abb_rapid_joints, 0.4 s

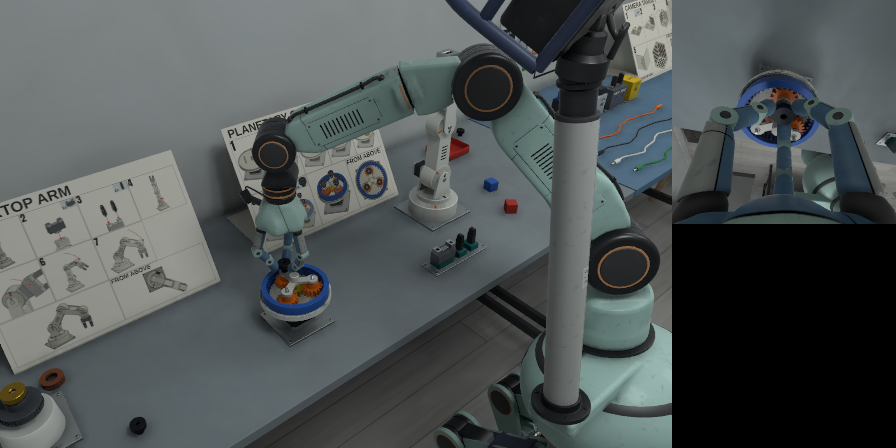R joints -48 28 80 -9 64 156, 377 409 908, 0 1 -100, -27 -96 -1, 22, tips 0 -19 146, 16 9 147, -16 9 146. Torso joints 147. Base. Camera -352 829 1586, 65 -49 -58, -61 -79 -1
MoveAbsJ [-47.5,27.9,79.6,-9.0,64.3,156.3], vmax, fine, tool0;
g_MoveTo 21.9;
Set_thumb [0.0,-19.4,146.3];
Set_index [16.0,9.3,146.9];
Set_middle [-16.4,9.5,146.3];
Set_torso [147.3];
Set_base [0.0,0.0,0.0];

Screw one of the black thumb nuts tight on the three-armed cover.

MoveAbsJ [-47.6,27.6,79.3,-8.9,65.0,147.5], vmax, fine, tool0;
g_MoveTo 28.1;
Set_thumb [0.0,-22.4,146.3];
Set_index [19.0,11.4,146.9];
Set_middle [-18.4,11.5,146.3];
Set_base [0.0,0.1,0.0];
